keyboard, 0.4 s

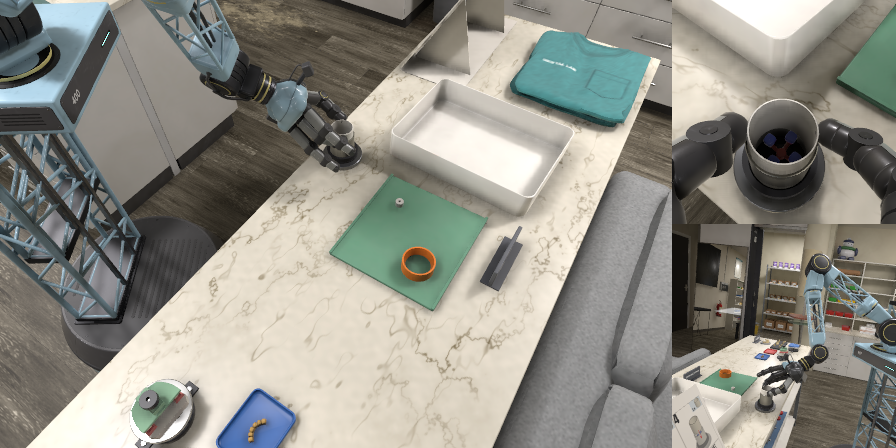R -10 714 801, 82 58 1, 1 0 -100, 47, tips 0 -37 176, 30 95 176, 0 33 178, -30 95 176. Camera 808, -2 80 59, 100 2 0

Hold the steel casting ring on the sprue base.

> a1 f9 x15
